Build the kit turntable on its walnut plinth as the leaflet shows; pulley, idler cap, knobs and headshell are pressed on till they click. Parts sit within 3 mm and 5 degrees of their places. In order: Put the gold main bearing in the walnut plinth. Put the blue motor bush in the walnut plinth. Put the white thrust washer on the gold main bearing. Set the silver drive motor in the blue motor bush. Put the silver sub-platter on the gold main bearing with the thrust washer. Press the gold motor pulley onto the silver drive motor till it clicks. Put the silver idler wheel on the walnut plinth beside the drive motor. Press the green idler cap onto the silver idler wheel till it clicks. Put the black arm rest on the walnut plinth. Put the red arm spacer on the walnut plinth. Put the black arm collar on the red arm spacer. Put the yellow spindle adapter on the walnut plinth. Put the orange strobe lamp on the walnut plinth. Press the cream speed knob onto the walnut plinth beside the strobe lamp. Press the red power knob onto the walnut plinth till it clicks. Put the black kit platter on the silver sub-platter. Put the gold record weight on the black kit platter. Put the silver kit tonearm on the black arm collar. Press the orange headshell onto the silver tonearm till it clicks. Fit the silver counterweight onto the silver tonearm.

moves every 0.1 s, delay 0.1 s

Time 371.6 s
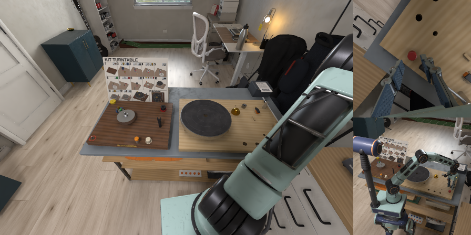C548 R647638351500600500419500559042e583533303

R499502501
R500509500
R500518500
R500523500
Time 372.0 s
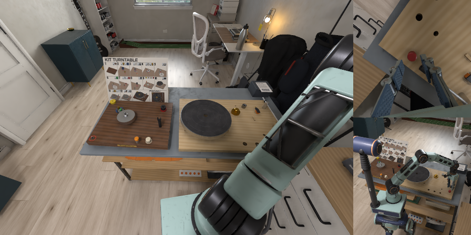C548 R647641351501600500419500559042e584533303

R500522500
R500518499
R500514499
R500508500
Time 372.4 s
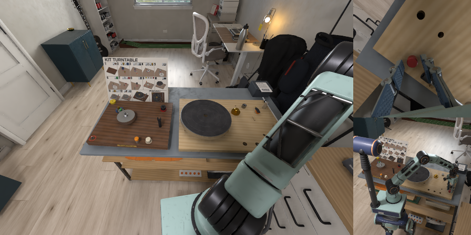C548 R647650351500600500419500559042e586537305

hold
R500501500
R500500500500500500473
hold
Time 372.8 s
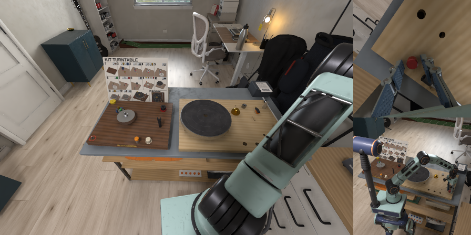C548 R647651351501600500419500559042e586537305

hold
hold
hold
hold
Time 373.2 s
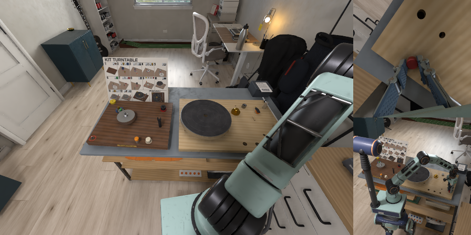C548 R647651351501600500419500559025e586537305

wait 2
R500490501
R499479501
R496474500500499500500
R490475500500498500500
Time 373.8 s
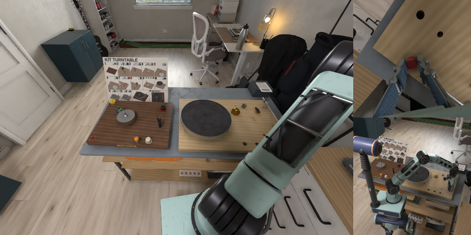C548 R647647351501600500419500559025e585535304

R475481500500496500500
R459486499499494500500
R447491498499492500500e472474487
R441495498499491501500
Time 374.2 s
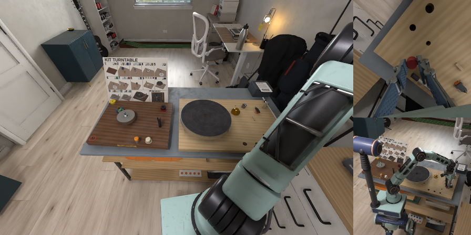C548 R636638351501600501416501554025e577527301

R438498498500490501500
R438498498500490501500
R438498498499490501500
R438498498499491501500
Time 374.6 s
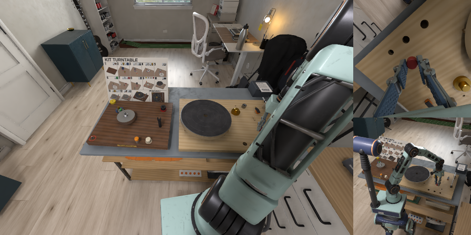C548 R610637350502600501409501541025e563516295

R439498498499491501500
R438498498500490501500
R439498498500490501500
R438498498500490501500
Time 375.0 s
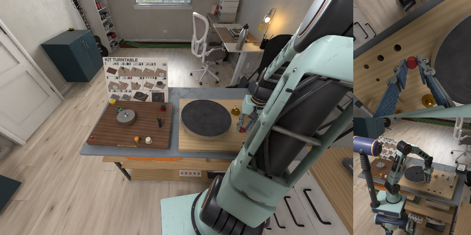C548 R583636349501600500404501527025e551510289

R439497499500490501500
R438498499499490501500
R437498498499491501500
R438498498500491501500
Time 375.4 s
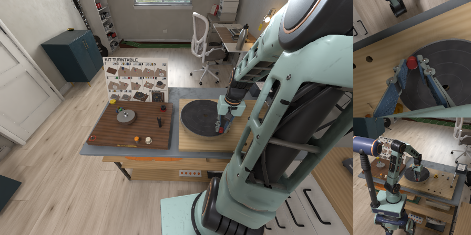C548 R556635349501600500401501512025e542507284

R438498498500490501500
R438498499500490501500
R438499499499490501500
R438498499499490501500
